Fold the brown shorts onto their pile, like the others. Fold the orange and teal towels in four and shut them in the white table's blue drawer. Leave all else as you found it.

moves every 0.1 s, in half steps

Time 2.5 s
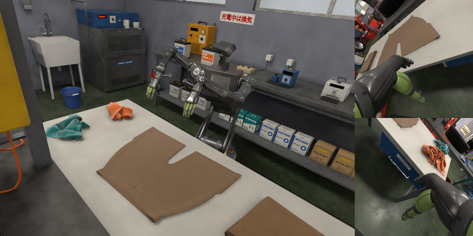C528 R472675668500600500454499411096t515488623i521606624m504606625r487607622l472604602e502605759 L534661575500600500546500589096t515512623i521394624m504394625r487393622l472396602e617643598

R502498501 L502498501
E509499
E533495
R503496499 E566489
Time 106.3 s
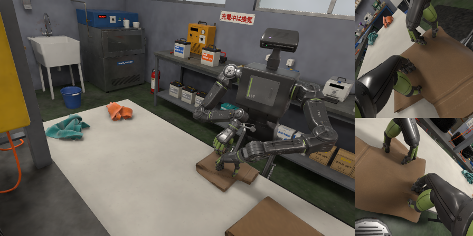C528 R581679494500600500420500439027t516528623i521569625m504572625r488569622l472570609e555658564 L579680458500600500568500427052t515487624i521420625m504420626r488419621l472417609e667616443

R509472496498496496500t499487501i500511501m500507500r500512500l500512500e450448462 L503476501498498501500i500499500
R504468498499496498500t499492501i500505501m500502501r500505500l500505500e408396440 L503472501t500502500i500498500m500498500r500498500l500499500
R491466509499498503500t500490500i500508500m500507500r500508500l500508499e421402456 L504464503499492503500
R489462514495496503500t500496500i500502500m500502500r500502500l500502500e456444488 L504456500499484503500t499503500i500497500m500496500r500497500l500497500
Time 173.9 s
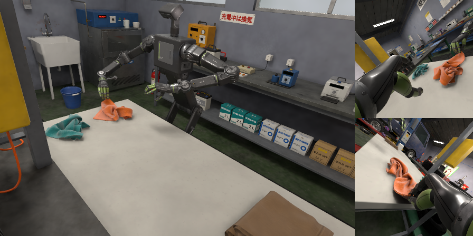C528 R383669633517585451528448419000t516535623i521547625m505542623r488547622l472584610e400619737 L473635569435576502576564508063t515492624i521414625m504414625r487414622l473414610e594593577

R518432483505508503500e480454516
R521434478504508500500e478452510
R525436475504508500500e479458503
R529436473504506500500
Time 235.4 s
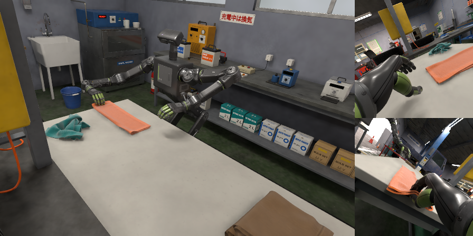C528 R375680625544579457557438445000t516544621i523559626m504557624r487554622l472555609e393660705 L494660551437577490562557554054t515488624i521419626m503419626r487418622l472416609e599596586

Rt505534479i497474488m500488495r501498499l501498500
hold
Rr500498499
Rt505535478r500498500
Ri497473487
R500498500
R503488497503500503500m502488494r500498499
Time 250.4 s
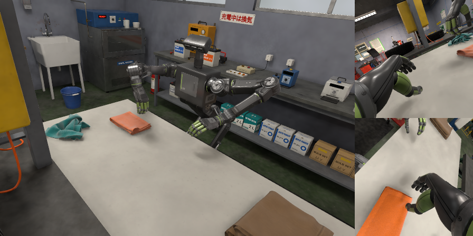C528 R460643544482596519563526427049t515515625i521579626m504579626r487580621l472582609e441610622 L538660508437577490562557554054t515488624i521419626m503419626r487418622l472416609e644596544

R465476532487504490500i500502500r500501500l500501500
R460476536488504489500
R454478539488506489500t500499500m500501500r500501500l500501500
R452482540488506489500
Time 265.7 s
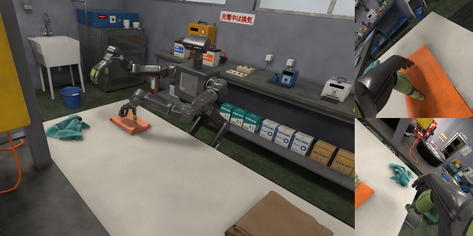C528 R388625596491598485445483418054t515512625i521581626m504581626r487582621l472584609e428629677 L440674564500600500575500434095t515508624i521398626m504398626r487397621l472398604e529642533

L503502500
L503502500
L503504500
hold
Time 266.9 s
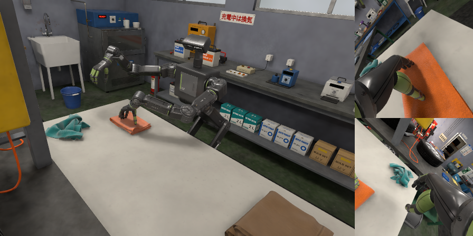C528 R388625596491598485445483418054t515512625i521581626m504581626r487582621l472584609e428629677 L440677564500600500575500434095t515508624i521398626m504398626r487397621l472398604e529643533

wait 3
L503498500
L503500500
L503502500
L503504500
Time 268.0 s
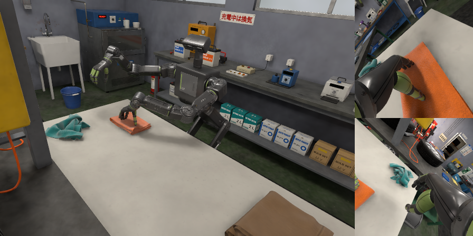C528 R388625596491598485445483418054t515512625i521581626m504581626r487582621l472584609e428629677 L440679564499600500575500434095t515508624i521398626m504398626r487397621l472398604e530644533

L509502495i499499500
L517500489
L526502481
L533502475m500500499
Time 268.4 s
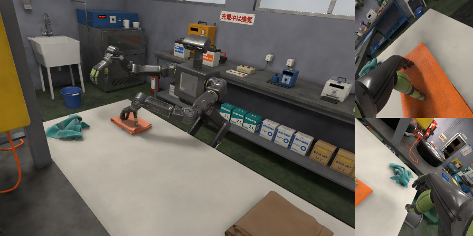C528 R388625596491598485445483418054t515512625i521581626m504581626r487582621l472584609e428629677 L443679562499600500575501434095t515508624i521398625m504398626r487397621l472398604e532645531

L541502471
L547502469
L548502467t500502499
L550502469i501499499
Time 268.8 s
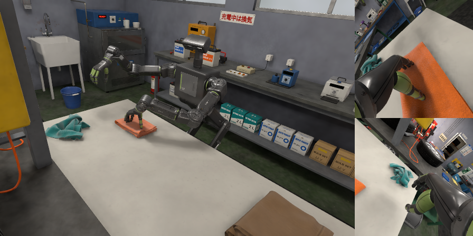C528 R388625596491598485445483418054t515512625i521581626m504581626r487582621l472584609e428629677 L451679556499600500575501434095t515508624i520398625m504397624r487397621l472398604e541647526

L550502469
L551504470t501502500m500500501
L552504472
L552502472m500500501
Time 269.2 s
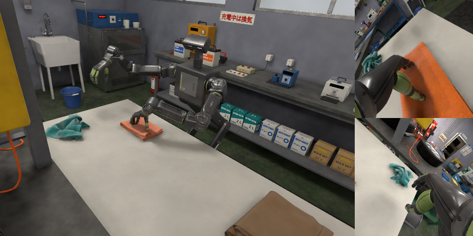C528 R388625596491598485445483418054t515512625i521581626m504581626r487582621l472584609e428629677 L461679550499600500575501434095t515509624i521399626m504398625r487397621l472398604e551649521

L552504472i500497498
L551504473i500496497
L552504475i500495497
L553504476i500496497
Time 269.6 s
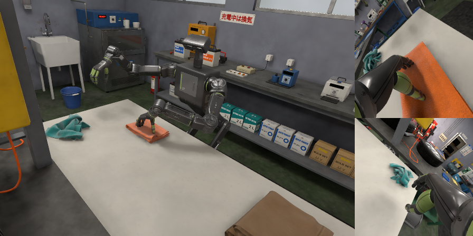C528 R388625596491598485445483418054t515512625i521581626m504581626r487582621l472584609e428629677 L472679544499600500575501434096t515508624i521396624m504397625r487397621l472398604e561650517

L552502478t501502499i500497499
L552504478i500499500m500501500
L552504478t500503499i500500501
L552504478i500501502
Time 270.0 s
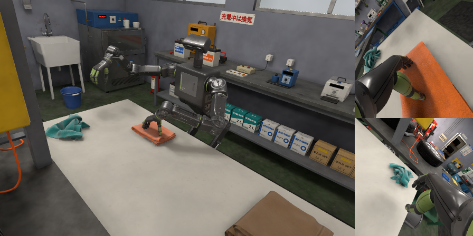C528 R388625596491598485445483418054t515512625i521581626m504581626r487582621l472584609e428629677 L482680540499600500575501434096t515508624i521394623m504397625r487397621l472398604e571650515

L553504479t500503499i500502502
L554504481i500502501m500502500
L554504483t501502499i501503501
L554504483t501501499m501502500
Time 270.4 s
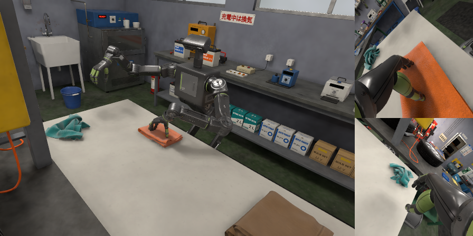C528 R388625596491598485445483418054t515512625i521581626m504581626r487582621l472584609e428629677 L492680536499600500575501434096t515509623i521397625m504398625r487397621l472398604e582650514

L555502485t502498500
L557504487t502496501
L556504489m500501501
L556504489
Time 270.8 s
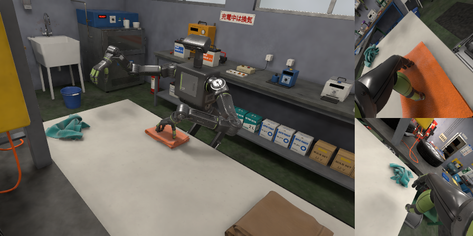C528 R388625596491598485445483418054t515512625i521581626m504581626r487582621l472584609e428629677 L503680533499600500575501434093t515505624i522398626m504398625r487397621l472398604e593648514

L558504491
L559504492i500500499
L560504494499502498500t501500500
L559504495i499499499
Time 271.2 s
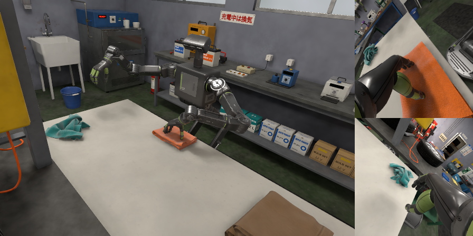C528 R388625596491598485445483418054t515512625i521581626m504581626r487582621l472584609e428629677 L515680531498600500575501433091t516504624i521399626m504398626r487397621l472398604e605644516

L559504495m500501500
L560504497500500497500
L557504499
L554504499i501497498
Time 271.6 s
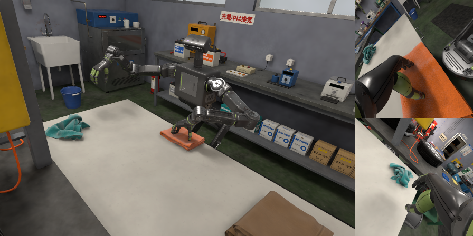C528 R388625596491598485445483418054t515512625i521581626m504581626r487582621l472584609e428629677 L527680531499600500575501434091t516504624i520400626m504398625r487397621l472398604e617638519

L547504500i501497498
L538504502i501496498m501500500
L527504501i501495497
Li501494497
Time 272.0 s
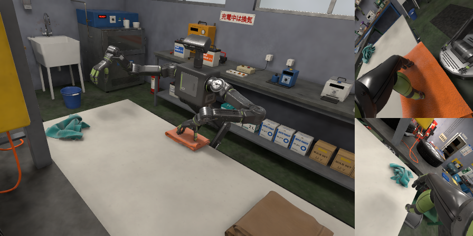C528 R388625596491598485445483418054t515512625i521581626m504581626r487582621l472584609e428629677 L534680531499600500575501434092t516504624i521398625m504397625r487397621l472398604e625632522

Li501494497
Li501494497
Li501494497
R509498492501498502500 L504498502i501494496m500502500
R522500479505492503500 L504492502i500494496
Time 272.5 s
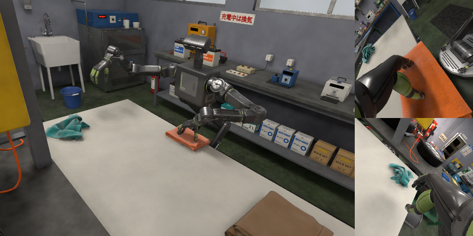C528 R388625595490599486446483418054t515512625i521581626m504581626r487582621l472584609e428629677 L535679530499600500575501433094t516504624i522394624m504397625r487397621l472398604e625632522

R536502465508486506500i500499500r500499500 L503482500499498498500i500496497m500503500
R547504453511482507500 L503472500i500501501
R554504447512478508500t500503500i500498500m500499500r500498500l500499500 L500464500500498500500t500501501i499507504r500501501
R558506441513474510500t501510499i500496499m500497499 L500458500500496500500t499503501i499508504m500500501
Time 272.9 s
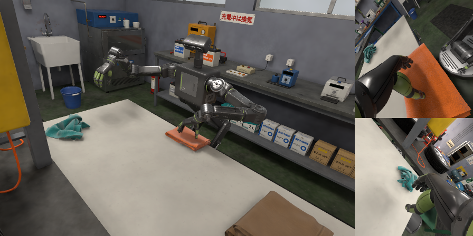C528 R397626585487599492458487410053t515513625i521580626m504581626r487581621l472584609e427628669 L535674530500600500576500435094t516505624i521393623m504400625r487397621l472398604e625631522

R556508442515474511500t500504499i500498499m500498499l500498500 L500454500503492500500t499500500i500509502m500502500r500504500l500503501
R554510447512478511500t500498500i500501500 L497450500509484505500i500506501
R556510448509478514500t500496500i500501500r500499500 L494450500515478508500t499497500i500505500m500504500r500504500l500504502
R554512452507478515500 L490450498518476509500i500503500m500504500r500503500
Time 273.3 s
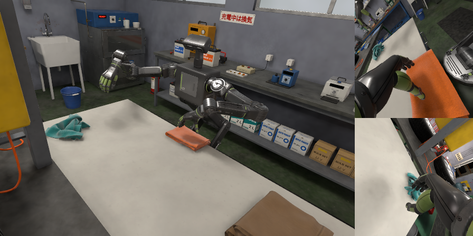C528 R409629573479598499476493403048t515516624i521579625m504579625r487580621l472582609e427628658 L534664530497600506582506443088t515505624i521403626m504402625r487402621l472402605e627628523

R551514455506480513500i500499500r500499500l500499500 L486448496518476509500t500493500i500504500m500505500r500505500l500504502
R546516456506480513500 L482446497516476510500t500496500i500501500m499500500
R543516458506480513500t500503500i500499500r500499500 L480446498516476510500t500493501i500506500m500504500r500506500l500504502
R539514465506480513500t500501500m500499500 L479448500515478508500t500499499i500504500m500505500r500504500
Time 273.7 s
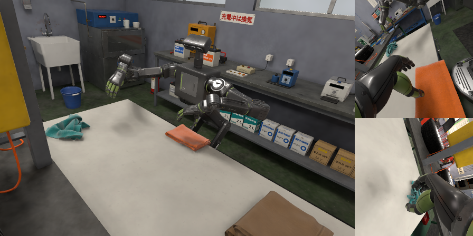C528 R419633562468595500492497400048t515516624i521578625m504579625r487579621l472581609e429628649 L530653529488598518590519461077t515499625i521407626m504406625r487408621l472406607e628625523

R532512473506484510500 L480454498512482508500t500500499i500504500r500504500l500504501
R525510479504488507500 L483464499509486505500i500503500m500503500
R515506487501492504500 L488476502505490503500t500497500i500502500m500502500
L495488504503496503500t500489500i500504500m500503500
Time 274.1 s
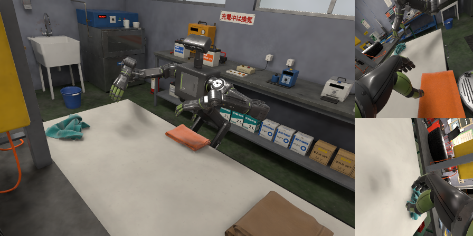C528 R424635557462593500502500400047t515516624i521578625m504578625r487579621l472581609e430629644 L526645529481595523593525473071t515498625i521412626m504411625r487411621l472410608e627625523

Lt501474499i500512500m500507500
R500498506500500500500 Lt500496500i500502500m500502500
Lt500509500i500495500m500498500l501502501
R500498503
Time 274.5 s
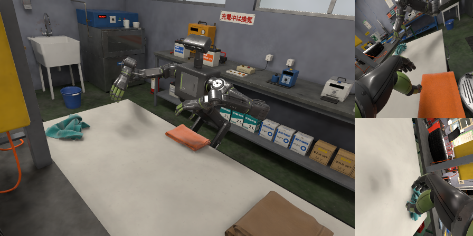C528 R424635557462593500502500400047t515516624i521578625m504578625r487579621l472581609e430629645 L526644529480595524593526473058t515487625i521415626m504414625r487411621l472410609e628625523

hold
L498498504l500498500
hold
L498498504
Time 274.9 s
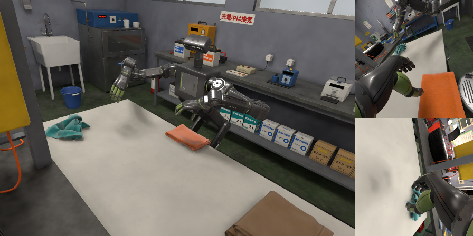C528 R424635557462593500502500400047t515516624i521578625m504578625r487579621l472581609e430629644 L526645529481595524593526473067t515494625i521412626m504412625r487411621l473410609e627625523

hold
hold
B500499500
B503493501
L500498503 B509482502
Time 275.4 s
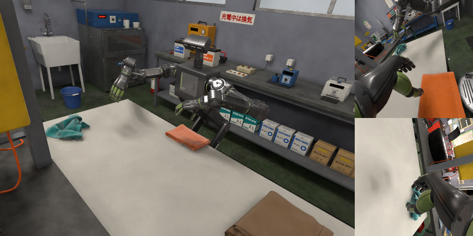C528 R424635557462592500502501400047t515516624i521578625m504578625r487579621l472581609e429629645 L525645529480595524593526474067t515494625i521412626m504412625r487411621l473411609e626626523

B515469504
B520458505
B523450505
B524447506
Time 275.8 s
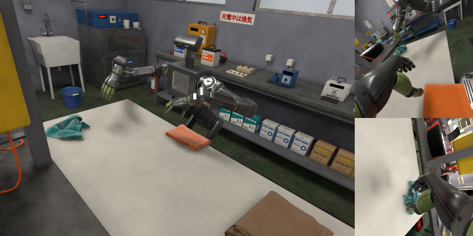C528 R406635563462593499503500400047t515516624i521578625m504578625r487579621l472581609e411629651 L508645536480595523593526475067t515494625i521412626m504412625r487411621l473411609e609626531

B524447506
B523451506
B520458505
B515467504
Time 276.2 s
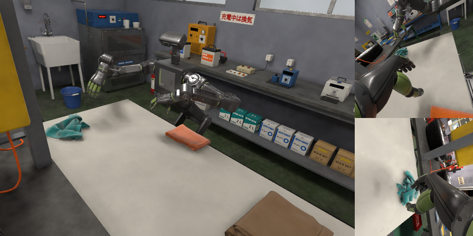C528 R385636569463593498505500400047t515516624i521578625m504578625r487579621l472581609e389629656 L487645544480595523594525476067t515494625i521412626m504412625r487411621l473411609e590625541

B510479502
B504492501
hold
hold
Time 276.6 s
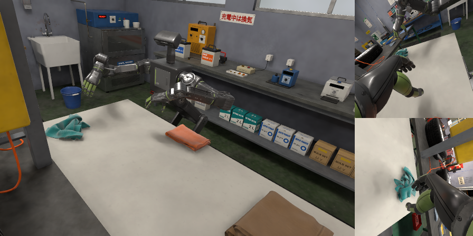C528 R380635570462593498506500400047t515516624i521578625m504578625r487579621l472581609e383629657 L482645546480595523594525477068t515494625i521412626m504412625r487411621l473411609e585625543

hold
hold
hold
hold
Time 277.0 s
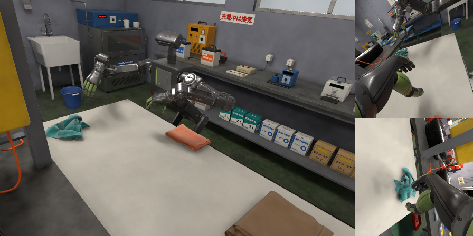C528 R380635570462593498505500400047t515516624i521578625m504578625r487579621l472581609e383629657 L482645546480595523594526477068t515494625i521412626m504412625r487411621l473411609e584626543

hold
hold
R504512489500498503500r500499500
R506530472499494506500m500501500l500499500
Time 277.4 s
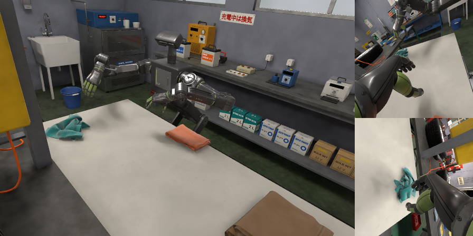C528 R381636569461592498506500400047t515516624i521578625m504578625r487579621l472581609e383629657 L483645546480595523594526477068t515494625i521412626m504412625r487411621l473411609e585625543

R508548458499490508500t500506500i500497500m500499500
R512556450496490511500t500500501i500500501m500501500r500499500l501499500
R515562445497488512500t500509499i500496500m500497500
R516564442497486512500t500499500i499500500m500501501r500498500l500499500
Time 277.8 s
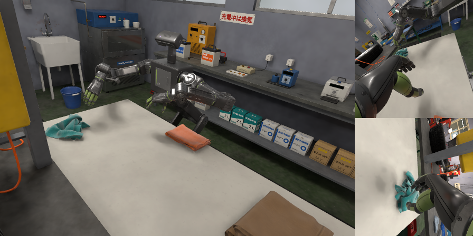C528 R383649557455589494514500401042t515520624i521576626m504578625r487578621l473580609e387635651 L483645545480595523594526477068t515494625i521412626m504412625r487411621l473411609e584626543

R516562442497488512500i500499500m500498501r500499500l500499500
R515558448497490512500i500501500m500499500
R512548457497490510500
R508536468498492507500
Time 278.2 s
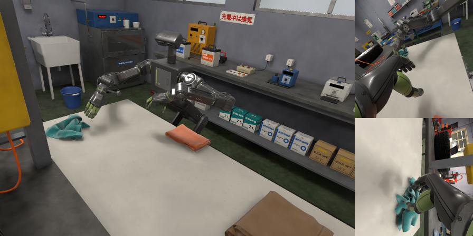C528 R386661545448585489522501402042t515518624i521576625m504576625r487577621l473579609e391641644 L483645545480595523594526477068t515494625i521412626m504412625r487411621l473411609e584625543

R503518485
R502504499498498501500
hold
hold
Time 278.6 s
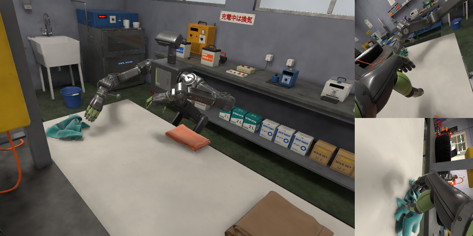C528 R386664542447584487524500403043t515518624i521576625m504576625r487577621l473579609e393642643 L483645546480595523594526477068t515494625i521412626m504412625r487411621l473411609e584625543

hold
hold
hold
R500496503
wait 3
R498500504m500499500r500499500l500499500
R495504504
R494506502
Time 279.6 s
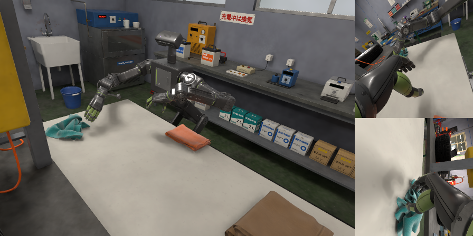C528 R386664543447584487524500403042t515518624i521576625m504575625r487576621l472578609e392642644 L483645545480595523594526477068t515494625i521412626m504412625r487411621l473411609e584626543

R492506503t500502500i500499500
R492506503t500501500
R492506503
R492506503t500499500
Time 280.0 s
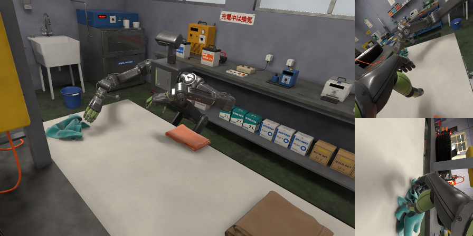C528 R384666543447584487524500403041t515519624i521575625m504575625r487576621l472578609e392643644 L483645545480595523594526477068t515494625i521412626m504412625r487411621l473411609e584626543

R492508503
R494508502
R494506502t500501500m500499500r500499500l500499500
R494506502t500501500
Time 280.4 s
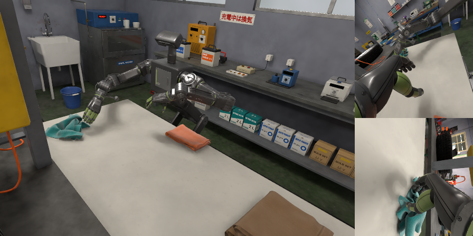C528 R382668543447584487524500403041t515519624i521575625m504575625r487576621l472578609e392644644 L483645545480595523594526477068t515494625i521412626m504412625r487411621l473411609e584625543

R492508503
R492508503
R494506502
R494506502
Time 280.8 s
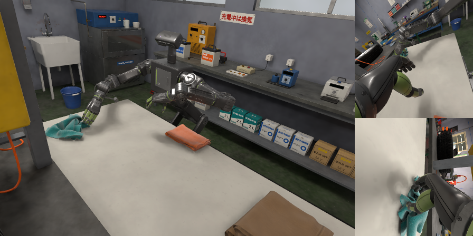C528 R381670543447584487524500403040t515519624i521575625m504574625r487575621l472577609e392644645 L483645545480595523594526477068t515494625i521412626m504412625r487411621l473411609e584625543

R494506502
R492508503t500503500i500499500l500499500
R494508502t500508499i500496500m500498500
R494506502t499500500i500499500m500499500
